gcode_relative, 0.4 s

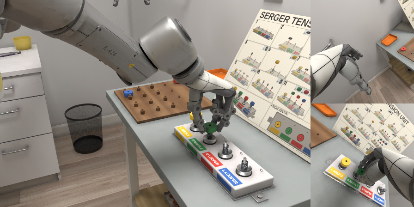R 633 -326 886, 0 0 -100, 98 17 0, 19, tips 16 33 134, 26 68 135, 6 69 136, -11 47 60. L 584 338 1087, 0 0 -100, -100 0 0, 104, tips 9 10 133, 25 -112 135, 6 -113 135, -11 -113 131. Base. Camera 381 -900 1222, 20 89 -41, 97 -24 -4

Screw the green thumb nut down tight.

T1 G91 G1 X1.4 Y0.8 Z0.7 A0.1 B0.2 C-46.3 S4.1
T2 G91 G1 X-0.2 Y0.3 Z0.0
